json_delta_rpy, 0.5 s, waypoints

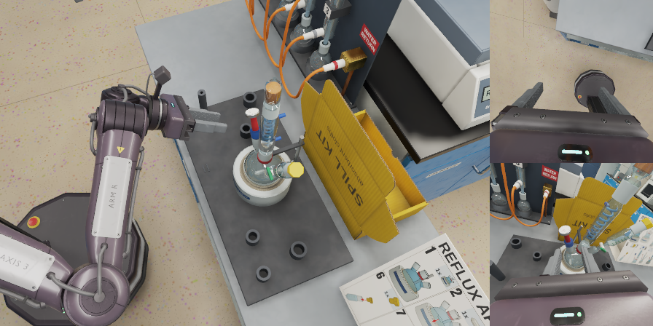R 572 -200 240, 84 -32 -45, -13 -91 40, 38. L 436 342 273, 0 0 -100, 0 -100 0, 110. Camera 390 -617 938, 24 39 -89, 87 -50 1

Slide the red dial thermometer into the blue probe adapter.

{"right": {"position": {"x": -13.8, "y": 1.7, "z": 7.9}, "rotation": {"roll": -0.1, "pitch": 0.0, "yaw": -0.2}}, "left": {"position": {"x": 0.6, "y": -0.1, "z": -0.3}, "rotation": {"roll": 0.1, "pitch": 0.0, "yaw": 0.0}}}
